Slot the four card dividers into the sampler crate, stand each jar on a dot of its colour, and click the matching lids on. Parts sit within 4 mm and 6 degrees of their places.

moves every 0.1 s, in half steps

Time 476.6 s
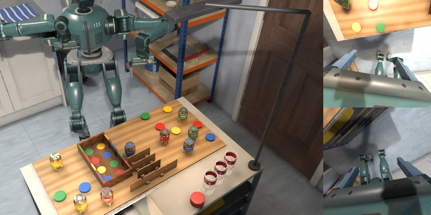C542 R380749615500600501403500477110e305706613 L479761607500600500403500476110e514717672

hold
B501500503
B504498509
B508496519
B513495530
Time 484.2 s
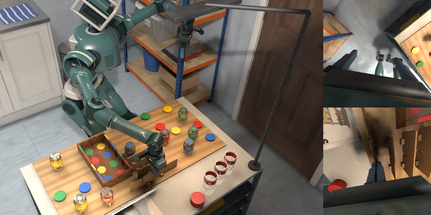C542 R498809481500600500441500581002e431738513 L538761669500600500469500405110e501717733

R500436500
R499418503e493458498
R489406504500492500504
R474408509500482500500
R447438517500462500500
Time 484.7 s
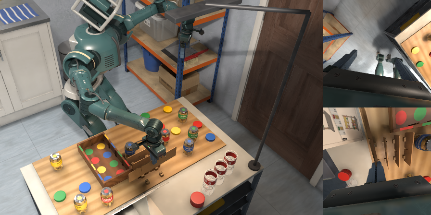C542 R495788482501600500436500577002e426729511 L538761669500600500469500405110e501718732

R424470525498446501500
R413490531498438501500
R413496531501436502500
R412500532501434502500
R413500531501434502500
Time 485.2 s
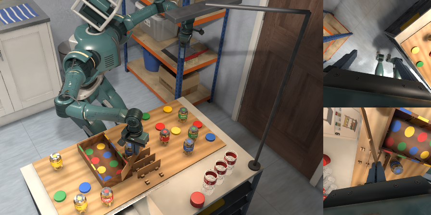C542 R474784490501600499405501533002e400731507 L538761669500600500468500405110e501717732

R413498531501436502500
R413498531501436502500
R412498532501436502500
R413498529500436500500
R415502529500438500500
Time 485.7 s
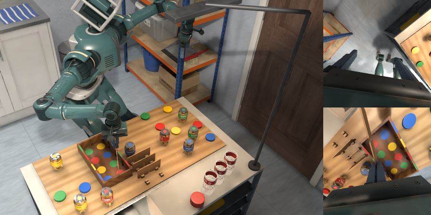C542 R451783498501600500403501474002e377739510 L538761669500600500469500405110e501717732

R421508528501442502500
R438526522501454502500e444532529
R459542515501470502500
R479542507500484500500
R492534503
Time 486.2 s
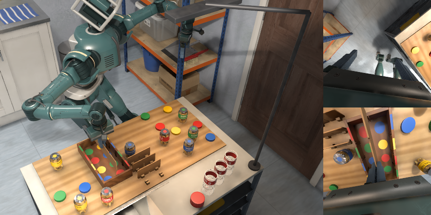C542 R437790503500600500419500442002e363746517 L538761669500600500469500405110e501717733

R500520500
R502510499
hold
hold
R500506500
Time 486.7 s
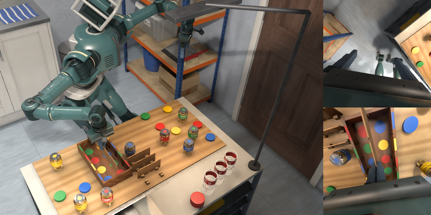C542 R437793503501600500419500442002e363746517 L538761669500600500469500405110e501717733

R498512501
R498518501
R500520500
R500524500
R500528500
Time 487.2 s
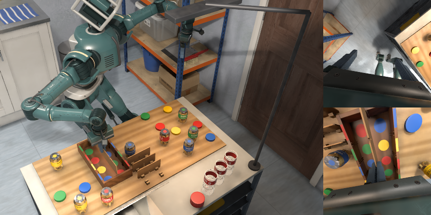C542 R436798503501600500419500441002e362745517 L538761669500600500469500405110e501717733

R500534500
R501542497501500502500
R503542497e505500496
R502544495e508506497
R502548495
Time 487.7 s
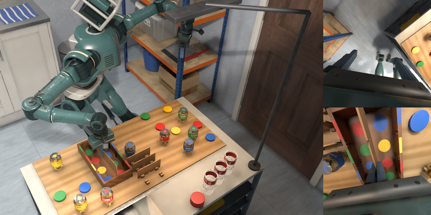C542 R436805503500600499419500441003e363746517 L538761669500600500468500405110e501717733

R501538497
R499532498
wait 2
R497522499
R497520499
R498510501
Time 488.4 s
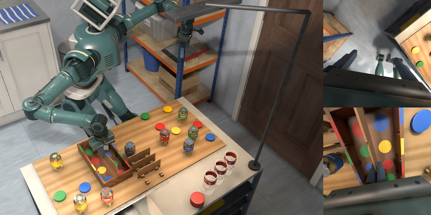C542 R437806503500600499419500441003e363746517 L538761669500600500469500405110e501717733

R496500501
R497498503
hold
R498502505
R499506503
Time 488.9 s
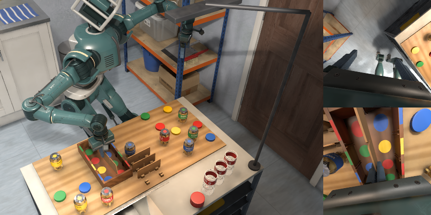C542 R436806503500600500419500441002e362746517 L538761669500600500469500405110e501717733

R498512501
R498518501
R500524500
R501532497
R501538497
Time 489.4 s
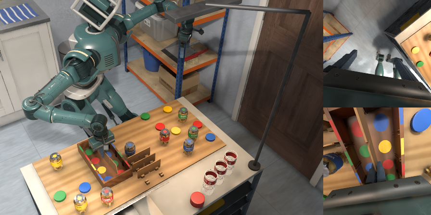C542 R436807503500600499419500441003e363745517 L538761669500600500468500405110e501717733

R501534497
R499532498
R499534498
R500524500502502499504
R499518498
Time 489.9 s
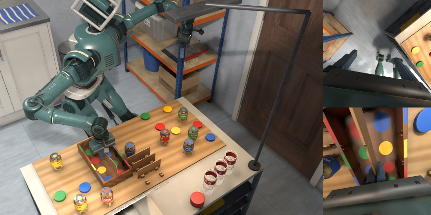C542 R437810503500600499419500441003e364745516 L538761669500600500469500405110e501717733

hold
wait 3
R500504500503500501500
R500492500503500503500
R499482503508500505500
R498478505508500505500
